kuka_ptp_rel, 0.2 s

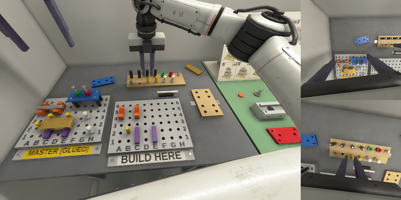R joints 95 15 -85 64 -88 98 -123, 562 -92 927, 0 0 -100, -14 -99 0, 25. L joints 125 21 -118 50 123 -101 24, 571 234 1087, 0 0 -100, 0 -100 0, 128. Torso joints 290. Base. Head -12 51. Camera 144 -16 1253, 61 -13 -78, -21 -98 0

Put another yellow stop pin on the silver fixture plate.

R: PTP_REL {A1 -0.72, A2 0.18, A3 -0.29, A4 0.37, A5 -0.38, A6 -0.73, A7 0.12}
